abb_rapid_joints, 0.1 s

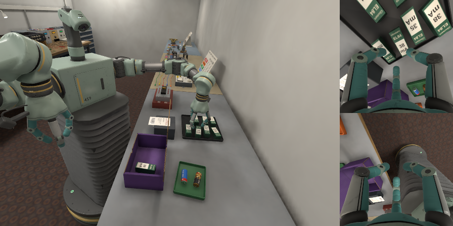R joints 121 62 -86 124 -110 134 32, 341 -291 238, 0 1 -100, -97 26 0, 36, tips 0 -26 146, 22 13 147, -22 13 146. L joints 96 39 -93 81 -122 112 30, 572 258 80, -1 0 -100, 91 41 -1, 51, tips 0 34 147, 29 -17 146, -29 -17 147. Torso joints 254. Base. Camera 797 -433 576, -42 74 -53, 84 53 7
T_ROB_R: MoveAbsJ [120.9,61.7,-86.4,124.2,-109.7,134.4,32.5], vmax, fine, tool0;
T_ROB_R: g_MoveTo 35.9;
T_ROB_R: Set_thumb [0.0,-26.2,146.4];
T_ROB_R: Set_index [22.3,13.1,146.7];
T_ROB_R: Set_middle [-22.2,13.1,146.5];
T_ROB_L: MoveAbsJ [96.2,38.6,-93.3,80.5,-121.6,111.8,29.6], vmax, fine, tool0;
T_ROB_L: g_MoveTo 51.4;
T_ROB_L: Set_thumb [0.0,33.6,146.8];
T_ROB_L: Set_index [29.2,-17.0,146.4];
T_ROB_L: Set_middle [-29.1,-17.0,146.7];
Set_torso [254.0];
Set_base [0.0,0.0,0.0];

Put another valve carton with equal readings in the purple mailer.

T_ROB_R: MoveAbsJ [120.9,61.7,-86.3,124.2,-109.7,134.4,32.5], vmax, fine, tool0;
T_ROB_R: g_MoveTo 36.3;
T_ROB_R: Set_thumb [0.0,-26.2,146.2];
T_ROB_R: Set_index [22.6,13.5,146.6];
T_ROB_R: Set_middle [-22.6,13.2,146.6];
T_ROB_L: MoveAbsJ [95.7,37.6,-93.6,77.9,-121.5,110.6,26.5], vmax, fine, tool0;
T_ROB_L: Set_thumb [0.0,33.3,146.7];
T_ROB_L: Set_index [28.9,-16.8,146.3];
T_ROB_L: Set_middle [-28.8,-16.4,146.5];
Set_base [0.0,-0.3,0.0];
